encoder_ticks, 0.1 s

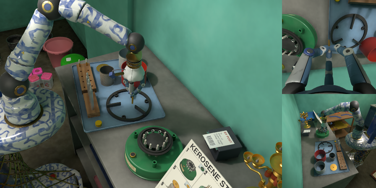R joints -29 33 -50 95 27 66 -92, 526 -60 207, -1 1 -100, 45 90 0, 2, tips 0 -8 146, 8 4 146, -8 4 146. Torso joints 572. Base. Camera 284 -960 1052, 22 70 -68, 96 -26 4
1724,2418,1477,3128,2357,2798,997,2,0,-8,146,8,4,146,-8,4,146,572,0,0,2048

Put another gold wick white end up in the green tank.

1834,2483,1475,3010,2389,2860,1014,0,0,3,139,-7,-4,136,7,-4,136,572,0,0,2048
